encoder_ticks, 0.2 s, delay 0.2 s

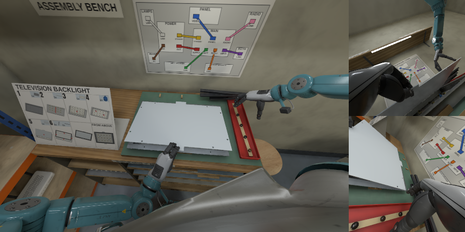R joints 10 98 -41 100 124 -22 -45, 382 -490 133, 0 0 -100, 90 43 0, 96, tips 15 -12 123, 21 101 126, 4 106 125. L joints 44 18 -114 95 -86 -65 129, 322 -109 108, 58 -70 -41, -32 27 -91, 0, tips 15 -41 124, 20 -52 124, 4 -53 124. Torso joints 383. Base. Head -20 52. Camera 115 -25 612, 58 -21 -79, -34 -94 0
2167,3165,1581,3187,3461,1794,1532,96,15,-12,123,21,101,126,4,106,125,2544,2251,750,3134,1065,1314,3511,0,15,-41,124,20,-52,124,4,-53,124,383,0,0,2048,1821,2639

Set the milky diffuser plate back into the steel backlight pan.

2168,3166,1580,3187,3463,1795,1531,96,15,-12,123,21,106,124,4,107,125,2507,2211,727,3001,967,1252,3596,0,19,-68,111,19,-35,116,4,-47,122,383,0,0,2048,1823,2638
